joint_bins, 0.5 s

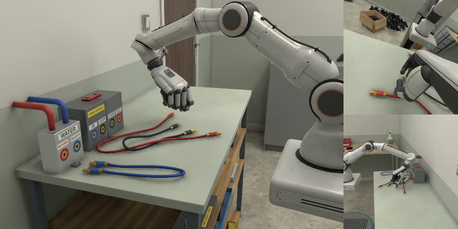R joints 10 50 59 -54 130 137, 625 -165 56, 5 -17 -98, -98 18 -8, 9, tips 24 45 155, 25 89 157, 9 61 105, -14 57 93, -30 56 84. Torso joints 490. Base. Camera 82 892 442, 45 -83 -32, -88 -47 -2

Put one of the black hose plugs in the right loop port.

142 72 218 221 66 194 17 128 128 128 128 128 128 128 128 128 128 128 128 128 128 128 128 128 128 128
